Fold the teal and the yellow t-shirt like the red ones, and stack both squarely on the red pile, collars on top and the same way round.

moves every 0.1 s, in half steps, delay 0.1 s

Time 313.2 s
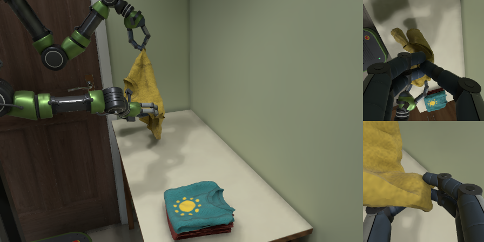C524 R468608518572534560567444451000t500496641i512507644m488507644e361564441 L453552574521598503598479495000t500504641i512494645m488496644e361557556

R511460451479494493500 L488530502496500497500
R511460453481494491500 L488530502496500497500
R509460453481494491500 L487530504496500497500
R509460453479494493500 L488528502496500499500
R508460455479494493500 L488528502496500499500
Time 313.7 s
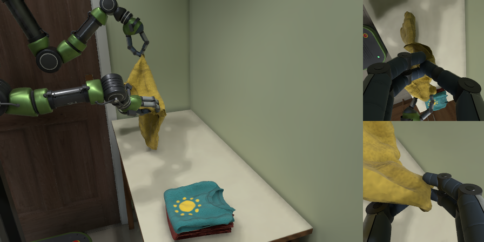C524 R471600507572538558565434463000t500496641i512507644m488506644e360564441 L451559574522598500597478496000t500504641i512494645m488496644e355560555

R510458457479494493500 L488526500496498499500
R508458459479494491500 L488526500496498497500
R507458461477494491500 L488526500494498497500
R505458460477494491500 L488524502494500497500
R505456462477494493500 L486524502494500499500
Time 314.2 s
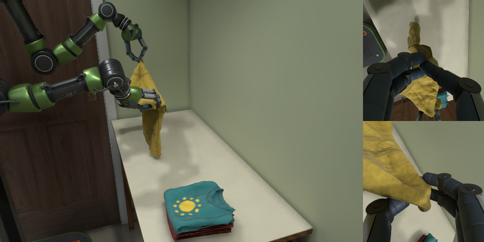C524 R473592498571544555563425478000t500496641i512507644m488506644e361564441 L449565575523597497597477497000t500504641i512494645m488496644e349561554

R503456462477494493500 L488524500494498499500
R503456464477494493500 L488522500494498499500
R503458464479494493500 L488520500
R502462468481494493500 L488518500496500497500
R502466472483494494500 L490516499496500497500
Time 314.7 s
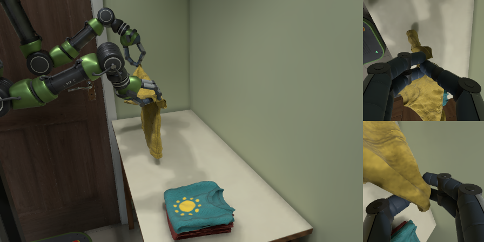C524 R474582490571549551559419495000t500496641i512507644m488506644e364564442 L446570575524597493597476499000t500504641i512494645m488496644e345562553

R501468478485496494500 L490514499
R500472482487496494500 L492510501496498499500
R500478484488498496500 L492508501
R500482488490498497500 L494506499
R499486492 L494504497498500500500
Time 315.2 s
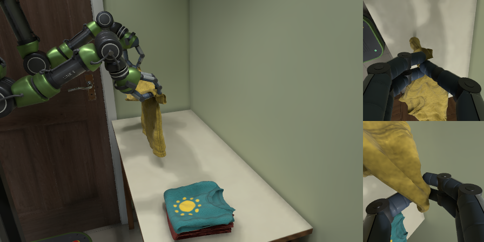C524 R475576485572551547556417506000t500496641i512507644m488506644e366564442 L445574575525597491597475500000t500504641i512494645m488496644e342563552

R499490494496498497500 L496502497
hold
hold
hold
hold
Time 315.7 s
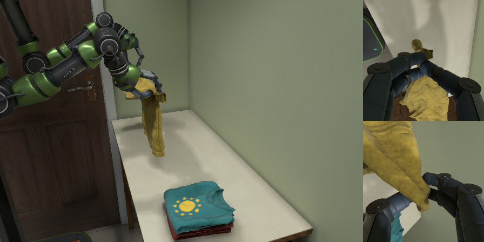C524 R475574484572552547554417509000t500496641i512507644m488506644e367564443 L445574575525596490597475501000t500504641i512494645m488496644e341563552

hold
hold
hold
hold
hold
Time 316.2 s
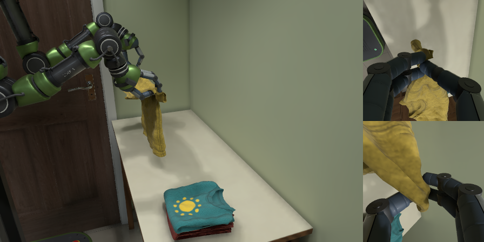C524 R475574484572552547554417509000t500496641i512507644m488506644e367564443 L445574575525596490597475501000t500504641i512494645m488496644e341563552

hold
hold
B498500500
B489499500
L496498499 B474497501
R490496497500500500500 L490496497500500498500 B460495502
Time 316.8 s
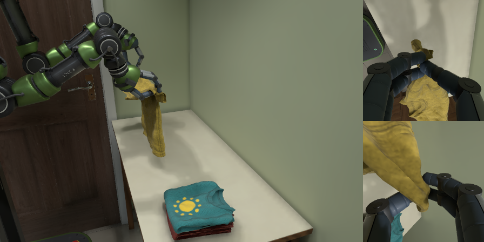C524 R474575483572552546555417509000t500496641i512507644m488506644e365564442 L444575575524596490597476501000t500504641i512494645m488496644e340563551

B449495502
B442494502
B439494502
L502500502 B442494502
B449495502
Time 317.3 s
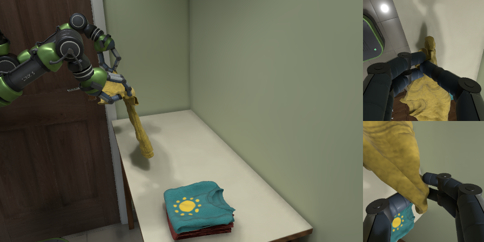C524 R448574472571552547554417509000t500496641i512507644m488506644e340564431 L416574563525596490597475501000t500504641i512494645m488496644e314563540

B460495502
B473497501
B487498500
hold
hold
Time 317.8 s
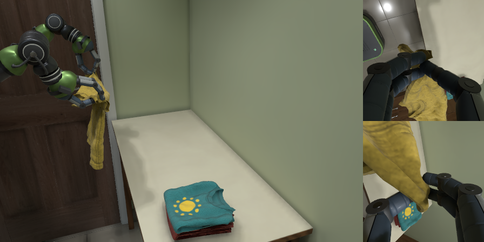C524 R430574465571552547554417510000t500496641i512507644m488506644e324564423 L399574556526596491597474502000t500504641i512494645m488496644e297563532

hold
R498498500
hold
hold
hold
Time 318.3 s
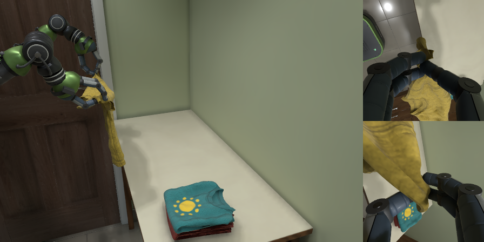C524 R432575465571552547555417510000t500496641i512507644m488506644e324564423 L401575556525596490597475502000t500504641i512494645m488496644e297563532

hold
hold
hold
hold
hold
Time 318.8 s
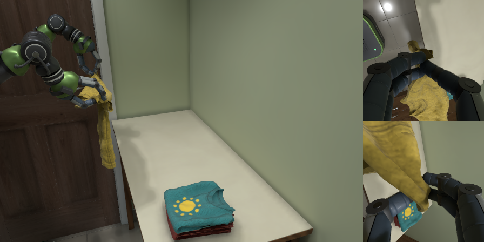C524 R432575465571552547555417510000t500496641i512507644m488506644e324564423 L400575556525596490597475502000t500504641i512494645m488496644e297563532

hold
R496502499 L496502499
R498514500e504516501 L498514500e502516500
R500532500e504532501 L500532500e504532501
R500548500e502548500 L500548500e502548500
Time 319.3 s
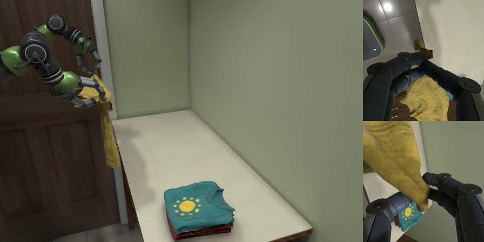C524 R432575465571552547555417510000t500496641i512507644m488506644e324565423 L400575556525596490597475502000t500504641i512494645m488496644e297564532

R500560500e498552500 L498560500e498552500
R498560500e498552500 L498560500e496552499
R496556497e498552500 L496556499e498552500
R496548497e500552500 L496550499e502552500
R496550497e502552500 L496552499e502552500
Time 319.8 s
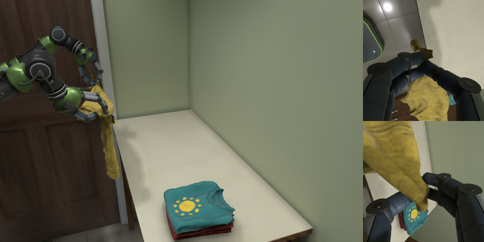C524 R432588465571552547555417510000t500496641i512507644m488506644e324575423 L400587556525596490597475502000t500504641i512494645m488496644e296574532

R498550500e502552500 L498550500e502552500
R498548500e504552501 L498548500e504552501
R498550500e502552500 L498548498e504552501
R498548500e502552500 L498548498e502552500
R498548500e502552500 L498548498e502552500
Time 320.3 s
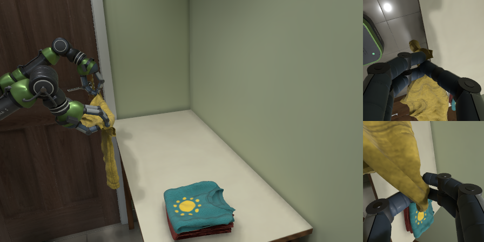C524 R432599465571552547555417510000t500496641i512507644m488506644e324587423 L400599556525596490597475502000t500504641i512494645m488496644e297586532

R498542500e506552501 L498542500e506550503
R498528500e508542501 L498528500e508542503
hold
hold
L498500500
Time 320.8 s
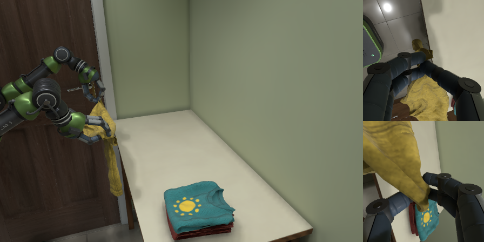C524 R432607465571552547555417510000t500496641i512507644m488506644e324597423 L400607556525596490597475502000t500504641i512494645m488496644e297596532

hold
hold
hold
hold
L498500500
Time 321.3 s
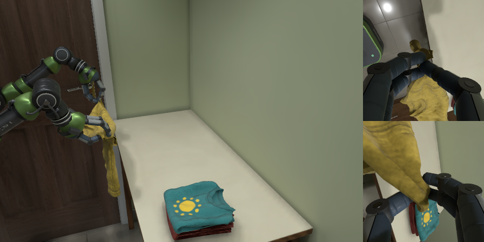C524 R432607465571552547555417510000t500496641i512507644m488506644e324597423 L400607556525596490597475502000t500504641i512494645m488496644e297596532

R498504500500500502500 L498502500
R496508499499500504500 L496508501500500502500
R496516499497500508500 L495518503497500506500
R496524497496500512500 L495526505497500510500
R496534499494500515500 L497536510496500514500
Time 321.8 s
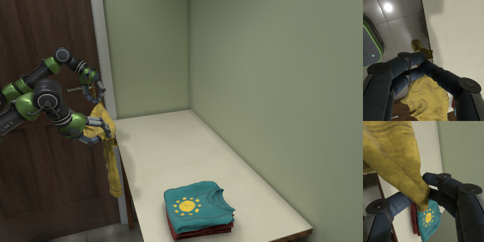C524 R432608465570554547557418510000t500496641i512507644m488506644e325597423 L400608556524597490597476502000t500504641i512494645m488496644e297596532

R496542499494502517500 L497542510496502516500
R496546499491502519500 L497548510494502515500
R496546499493502519500 L497550510494502515500
R496546499493500521500 L497550508494500515500
R496548499493500521500 L499550506494500515500
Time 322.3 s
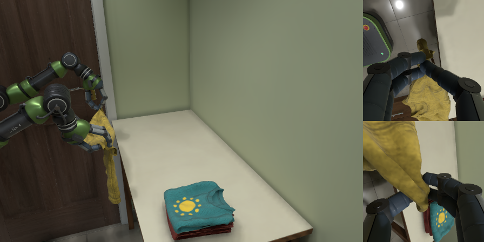C524 R431617465563565543567427514000t500496641i512507644m488507644e328596424 L399618558513598486599487502000t500504641i512494645m488496644e300595534

R498548500491500521500 L499550504496500516500
R500548500491500521500 L499550504496500516500
R502550500493500521500 L499550504496500514500
R502548498493500521500 L501550504496500514500
R502550498493500521500m500487494 L501550504496500514500
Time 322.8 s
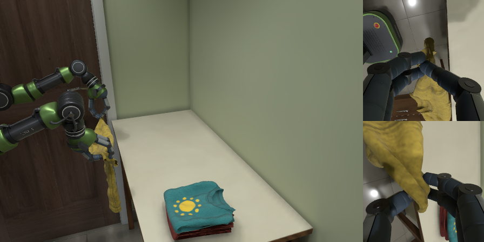C524 R431629465551576539577439517000t500496641i512507644m488507644e334596426 L399629560501598482600499502000t500504641i512494645m488496644e304594535

R504550499493500521500 L504550503496500514500
R506552501493500521500 L504550503496500512500
R506550499493500519500 L506548503496500512500
R506544499494500517500t500515492 L504544503496500512500
R504538499494500515500 L504538503497500510500
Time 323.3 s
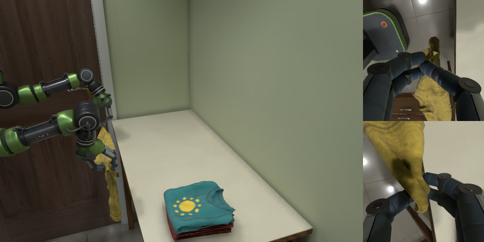C524 R432640465538585535586453520000t500496641i512507644m488506644e342594428 L400640560492597479600509501000t500504641i512494645m488496644e308593537

R504528501496500512500 L502526500497500506500
R502518500497500508500 L500518500497500504500
R500508500i500486493
hold
hold
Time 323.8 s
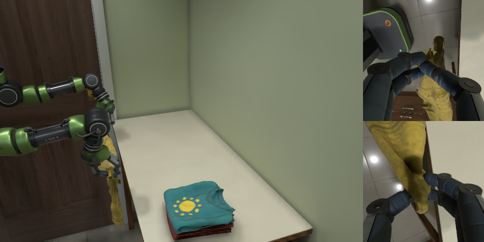C524 R433647465531589532590461522000t500496641i512507644m488507644e348592429 L401647561486596477599514501000t500504641i512494645m488496644e312591539

hold
hold
hold
hold
B504500500
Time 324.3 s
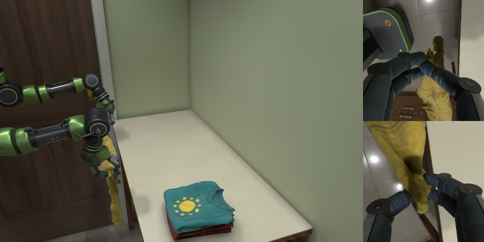C524 R433647465531589532590461522000t500496641i512507644m488507644e348592429 L401647561486596477599514501000t500504641i512494645m488496644e312591539

B511500500
B519500500
B526500500
B533499500
R502500500 B540499500
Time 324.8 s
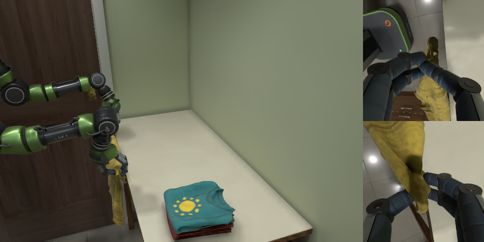C524 R441647468531589532589461522000t500496641i512507644m488507644e355592432 L409646564487596477599514501000t500504641i512494645m488496644e319591541

B545499499
B549500499
B552500500
B554500500
B556499500
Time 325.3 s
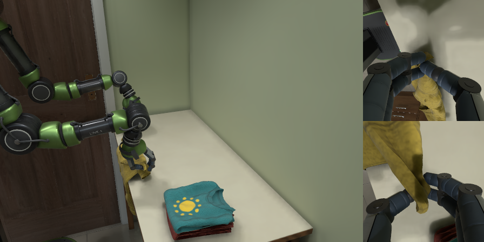C524 R466647476531589532590461521000t500496641i512507644m488507644e378592439 L434646572486596477599514501000t500504641i512494645m488496644e342591549

B557499499
B557499499
B556499499
B553499500
B550499500
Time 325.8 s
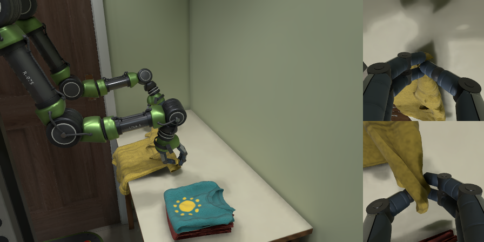C524 R495647485531589532590461521000t500496641i512507644m488507644e406592448 L463647581486596477599514501000t500504641i512494645m488496644e371591558

B545500500
B541500500
B535500500
B528499500
B521500500
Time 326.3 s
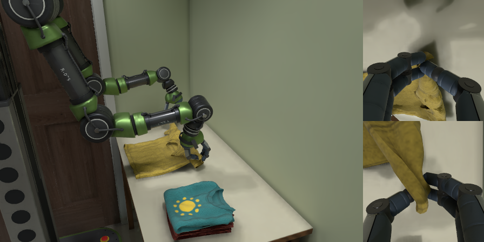C524 R516647492531589532590461521000t500496641i512507644m488507644e428592456 L484647588486596477599514501000t500504641i512494645m488496644e393592566

B514500500
hold
hold
hold
hold
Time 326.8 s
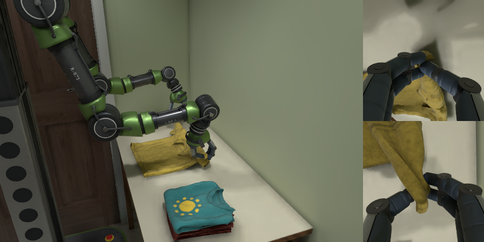C524 R520647494531589532590461521000t500496641i512507644m488507644e434592458 L488646589486596477599514501000t500504641i512494645m488496644e398592567

hold
hold
R500500500 L500500500
hold
hold
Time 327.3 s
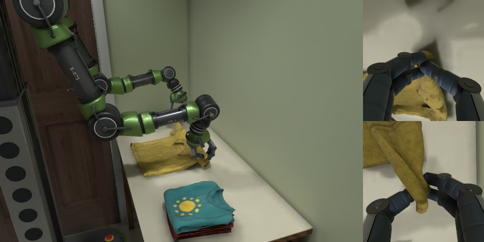C524 R520647494531589532590461521000t500496641i512507644m488507644e434592458 L488647589486596477599514501000t500504641i512494645m488496644e399591568

hold
R502500500 L502498500
R508502503500500502500 L506502503500500502500
R516504504499500504500 L514504504499500504500
R519506507497500508500 L520508505499500506500
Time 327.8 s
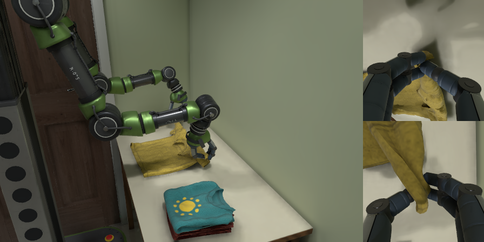C524 R521647494531590532590462521000t500496641i512507644m488507644e435592458 L489647590486596477599515501000t500504641i512494645m488496644e399591568

R525508508497500508500 L525510508497500508500
R525510508497500510500t500515491 L527512508497500508500
R527512508497500508500 L525514508497500508500
R525514508497500508500 L523516507499500508500
R521516507495500507500 L521516507501500506500
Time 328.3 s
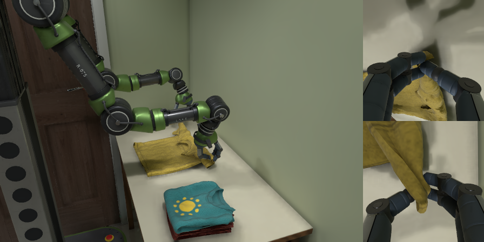C524 R526650496525592530592468522000t500496641i512507644m488507644e444588460 L494650591480595475598520500000t500504641i512494645m488496644e407588571

R519518507493502507500 L522518505501500506500
R519518507491502507500 L520520505501500506500
R519520507491502505500 L520522505501500506500
R517522506491502505500 L517522506501500506500
R516522504491502505500 L514522504501500506500
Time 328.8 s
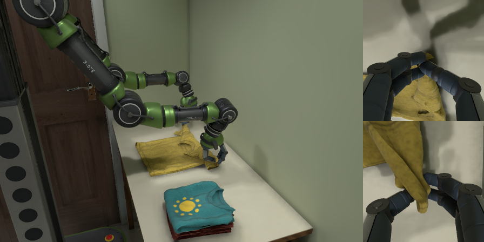C524 R531654497520595525594474523000t500496641i512507644m488507644e453583464 L499654592475594476597526500000t500504641i512494645m488496644e416583574

R512516504 L510516503
R506512501495500503500 L506512501
hold
L500500500500500500500
hold
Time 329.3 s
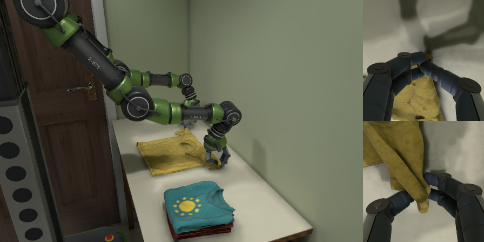C524 R533658498518596521595477523000t500496641i512507644m488507644e459579466 L501658593473593476596528500000t500504641i512494645m488496644e421579575

R498498500
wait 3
Rt500513493i500487495m500488495 Lt500485492
Rt500510495i500490496m500491496 Lt500489495i500510495m500509496
Rt500509496i500491497m500492497 Lt500500501i500501500m500499500
Rt500505498i500494498m500495498 L500498500t500508504i500495502m500493502
R498498498t500495502i500502500m500503501 Lt500512504i500492502m500490502
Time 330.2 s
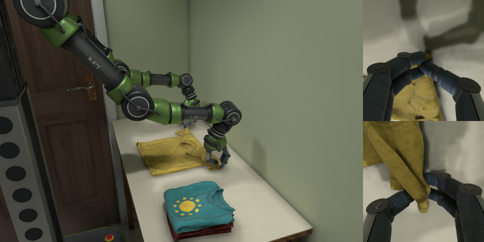C524 R533658498518596521595477523000t500496642i512508645m488507645e459579466 L501658593473593476596528500000t500504642i512493646m488494645e421579576

R500498498t500489504i500507502m500508502 L500498502502500498500t500513503i500491501m500491501
R501496496t500488504i500507502m500508502 L498496502t500506501i500495500m500495500
R503496496500502498500t500487502i500510501m500510501 L497496504503502496500t500505500i500494500m500495500
R501496494t500495500i500504500m500504500 L497494504m500496500
R503496494t500492500i500508500m500508500 L495494507501502496500t500506500i500493500m500493500
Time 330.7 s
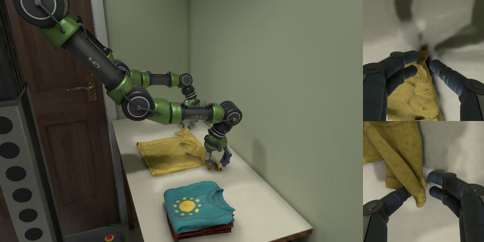C524 R534658497518596521595477523017t500482646i512516647m488516646e459579466 L502658594474594477596527500017t500518646i512484647m488484646e421579575

R505494491502502498500t500496500i500504500m500504500 L495492509501502494500t500503500i500496500m500496500
R509492481503502496500t500492500i500509500m500509500 L492490515501502492500t500507500i500493500m500493500
R512490471505504495500t500497500i500504500m500504500 L491488519501504490500t500504500i500496500m500497500
R515486462505504493500t500492500i500508500m500508500 L489484523502506488500t500507500i500493500m500493500
R518484460507504493500t500496500i500504500m500504500 L487480524502508488500t500503500i500497500m500497500
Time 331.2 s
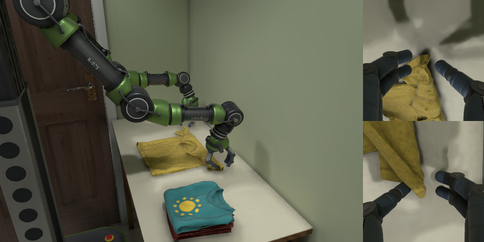C524 R536656494521595522595475520033t500475645i512525647m488525646e459579464 L501656597478595478598522498033t500525646i512476647m488476646e418581576

R515480464505506493500t500492500i500508500m500508500 L485478520502508488500t500507500i500493500m500492500
R508480473505508495500t500497500i500504500m500504500 L486474512502510488500t500503500i500497500m500496500
R500476486506518497500t500492500i500508500m500508500 L482470498504518486500t500508500i500491500m500491500
R492470497506528499500t500496500i500504500m500504500 L476464483504528484500t500503500i500497500m500497500
R487464504508536499500t500491500i500509500m500509500 L466458465504534484500t500509500i500491500m500491500
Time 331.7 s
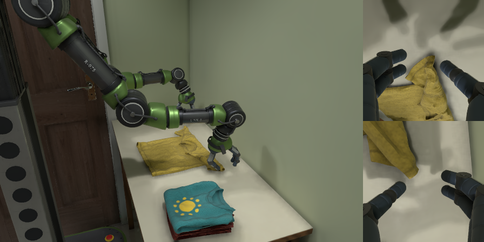C524 R539652488527593525595470512052t500465646i512534647m488534647e457581460 L498651600486597482599513489050t500534646i512467647m488467647e412585575

R481460507508540501500t500497500i500504500m500504500 L460454450502538482500t500504500i500497500m500497500
R477458509508540501500t500492500i500509500m500509500 L454454437502538482500t500510500i500490500m500490500
R472460510508540501500t500496500i500504500m500504500 L451458429502538484500t500503500i500496500m500497500
R472468514508538501500t500491500i500509500m500509500 L450468424502538484500t500509500i500490500m500490500
R473478517508538503500t500496500i500503500m500503500 L450478424502536486500t500504500i500496500m500496500
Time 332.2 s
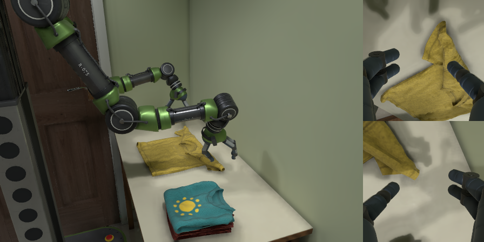C524 R535644489533592521594470482069t500457646i512542647m488542647e449586459 L490641588494599488593501463067t500542646i512459647m488459647e398592568

R473488521507538507500t500492500i500508500m500508500 L452488423504534488500t500509500i500491500m500491500
R472494524507536511500t500496500i500504500m500504500 L455496419503532492500t500504500i500496500m500496500
R474496529506534513500t500493500i500507500m500507500 L455500413503532496500t500507500i500492500m500492500
R471496534506532513500t500496500 L454504407502532498500i500495500m500495500
R469496538506532513500t500494500i500506500m500506500 L453504401502532498500t500507500i500493500m500493500
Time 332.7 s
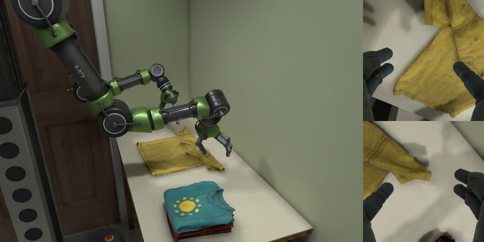C524 R529642494532593516587478456087t500447646i512551647m488551647e442589459 L480640570498600491580496440087t500552646i512449647m488449647e385595560

R468496544506532513500m500505500 L451506398503532496500
R467498546506532515500t500494500i500506500m500506500 L452508396503532496500t500506499i500494499m500494499
R467498548506534515500 L454510397503530496500t500505499i500495499m500495499
R467498550506534515500t500494500i500506500m500505500 L459510402503530496500t500505500i500494500m500495500
R467498550506534513500t500495500i500505500m500505500 L462510408503530496500i500496500m500496500
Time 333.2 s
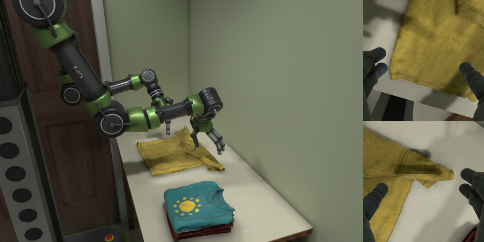C524 R522641504525596512575489434102t500440646i512559647m488559647e439590460 L470642548499600495563496423103t500561645i512441647m488441646e375597556

R469498548506532513500t500495500i500506500m500506500 L465512416503532496500t500505500i500495500m500495500
R469498546506532513500t500495500i500505500m500505500 L470514425503532496500t500504500m500496500
R472498545506528513500 L474516438502526498500t500504500i500496500m500496500
R472500543504526513500m500502500 L479518449502520498500
R474502539503522510500 L482522457502514500500
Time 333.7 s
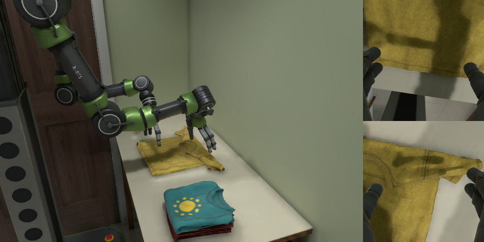C524 R516641514518598511558499418117t500432646i512566647m488566647e436591462 L463645531501600497545497411116t500567646i512434647m488434646e369597555

R477502537503520510500t500499500i500501500 L485526462502510500500t500501500i500499500m500499500
R479502533503516508500 L488528468502508500500
R482504530503514508500 L489530474502508500500
R485504524501512506500 L493528481502506500500
R487504520501510506500m500501500 L494524485502504500500
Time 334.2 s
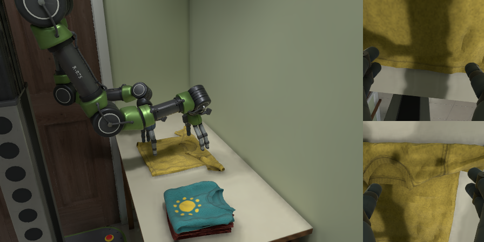C524 R511642522512599510546504411119t500431646i512568647m488567647e434592464 L461651524500600499538499407119t500569645i512432647m488433646e369597555

R490502517501508504500 L495520489502504500500
R492502515501506504500 L497514494
L497510495
R495500505500504502500 L498506498
hold
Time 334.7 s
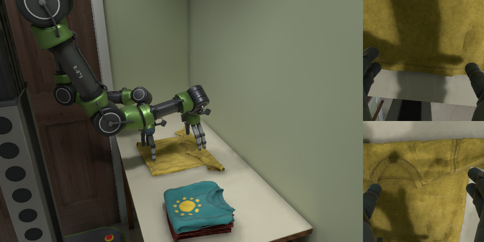C524 R510643525509599510541506409120t500431646i512568647m488568647e434591465 L460655522500600500536501407119t500569645i512432647m488432646e369597555

R498498502
hold
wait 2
L498504500
L498510500500502500500
L498516500
